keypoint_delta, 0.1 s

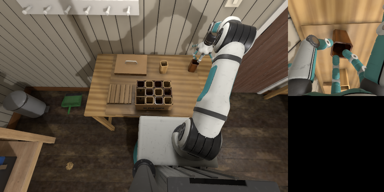R 431 764 680, 0 100 0, -84 0 -54, 33, tips 0 -24 146, 113 -37 129, 14 19 146, -15 20 146, -113 -36 129. Base. Camera 903, 0 91 42, 100 0 0

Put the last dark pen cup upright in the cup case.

R500514499497500500504501505t500500500i500500500m500501500r500500500l500500500 B500500500
